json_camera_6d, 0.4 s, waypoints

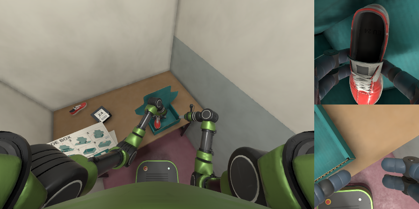R 228 97 828, 2 14 99, 100 -2 -1, 35, tips 0 -27 129, 12 25 131, -12 25 131. L 7 117 906, -21 52 83, 97 17 14, 28, tips 0 21 144, 12 -23 146, -12 -25 146. Base. Head 0 57. Camera 892, 0 -54 -84
{"right": {"position": [0.228, 0.097, 0.828], "rotation": [-0.014, -0.990, 0.138, 1.000, -0.016, -0.014], "gripper": 0.035, "thumb": [0.000, -0.027, 0.129], "index": [0.012, 0.025, 0.131], "middle": [-0.012, 0.025, 0.131]}, "left": {"position": [0.007, 0.117, 0.906], "rotation": [0.068, -0.836, 0.544, 0.975, 0.171, 0.142], "gripper": 0.028, "thumb": [0.000, 0.021, 0.144], "index": [0.012, -0.023, 0.146], "middle": [-0.012, -0.025, 0.146]}, "base": [0.000, 0.000, 0.000], "head": [0.000, 0.996]}

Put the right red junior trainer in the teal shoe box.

{"right": {"position": [0.228, 0.097, 0.828], "rotation": [-0.006, -0.990, 0.137, 1.000, -0.009, -0.019], "gripper": 0.036, "thumb": [0.000, -0.027, 0.129], "index": [0.012, 0.025, 0.131], "middle": [-0.012, 0.025, 0.131]}, "left": {"position": [0.007, 0.134, 0.933], "rotation": [0.062, -0.836, 0.546, 0.976, 0.164, 0.141], "gripper": 0.013, "thumb": [0.000, -0.003, 0.134], "index": [0.012, 0.001, 0.137], "middle": [-0.012, -0.001, 0.138]}, "base": [0.000, 0.000, 0.000], "head": [-0.001, 0.996]}
